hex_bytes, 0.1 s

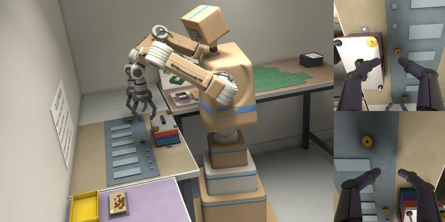R -249 728 1784, 1 100 -1, 99 -1 15, 34, tips 0 -25 146, 0 25 146. L -186 669 1530, 0 100 0, -99 0 -16, 34, tips 0 26 146, 0 -25 146. Base. Camera 810, -5 39 92, 99 12 0

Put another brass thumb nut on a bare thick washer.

8B176785C80580A6D6BA38008008008008008007C282D8008038015B1B97800800800800800800800800800
